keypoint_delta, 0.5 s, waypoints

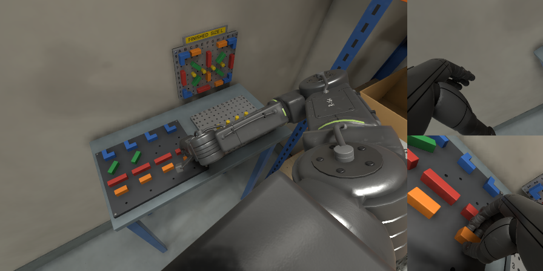R -50 570 338, 0 100 0, -50 0 86, 10, tips 13 28 104, 20 51 105, 5 51 105, -8 34 53, -18 33 48. L -426 271 107, 0 100 0, 62 0 -78, 81, tips 13 10 103, 18 -89 104, 3 -90 105, -11 -90 102, -24 -88 86. Base. Head -38 53. Camera 1480, 0 80 60, 100 0 0

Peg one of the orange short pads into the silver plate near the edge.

R501486501495500508504500491t502517493i498491497m500491496r500500498l500500497 L501500500499500500499499500 B500500500
